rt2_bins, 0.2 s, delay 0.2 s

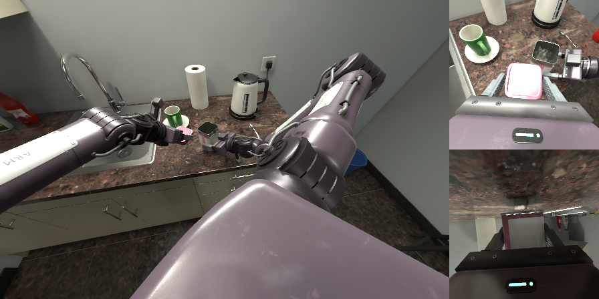R 429 -435 60, 92 -4 -39, 5 100 1, 73. L 480 -320 166, 13 -69 -71, -98 -18 0, 81. Camera 98 -68 580, 36 -53 -77, -83 -56 0

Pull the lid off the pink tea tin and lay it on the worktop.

0 122 84 126 127 125 100 108 142 135 91 128 128 128 91
